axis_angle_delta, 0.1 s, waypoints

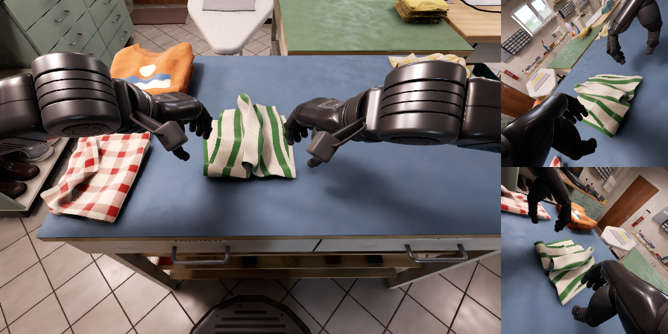R 408 -99 957, 7 4 -100, 86 50 8, 44, tips 15 17 124, 21 76 126, 3 76 126, -13 77 122, -27 79 110. L 425 108 956, 8 -4 -100, -86 50 -9, 44, tips 15 -18 124, 21 -76 125, 4 -76 126, -13 -77 122, -27 -79 109. Base. Head 0 49. Camera 120 0 1305, 58 0 -81, 0 -100 0

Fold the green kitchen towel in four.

right position: 0.0 1.0 -1.0; rotation: -0.37 -0.30 0.88 0.1; gripper: 4.1; thumb: 0.0 0.2 0.0; index: 0.0 -0.2 0.0; middle: 0.0 -0.2 0.0; ring: 0.0 -0.2 0.0; little: 0.0 -0.2 0.0
left position: 0.0 -1.0 -1.0; rotation: 0.05 0.37 -0.93 0.1; gripper: 4.4; thumb: 0.0 0.0 0.0; index: 0.0 0.1 0.0; middle: 0.0 0.0 0.0; ring: 0.0 0.0 0.0; little: 0.0 0.1 0.0
base: 0.0 0.0 0.0
head: 0.0 -0.1
